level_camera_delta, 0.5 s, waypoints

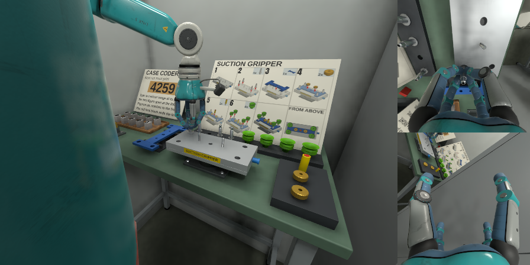R 425 -46 -132, -13 17 98, 97 -20 16, 126, tips 0 -73 123, 72 0 123, 0 72 123, -72 0 123. L -25 164 440, -1 100 0, 24 0 -97, 6, tips 0 10 123, 10 0 123, 0 -10 123, -10 0 123. Base. Head 59 23. Camera 254, 0 40 92, 100 0 0

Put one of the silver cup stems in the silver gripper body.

R500500500 L500502500499499500494t500494498i491500495m500510495r509500495 B500500501
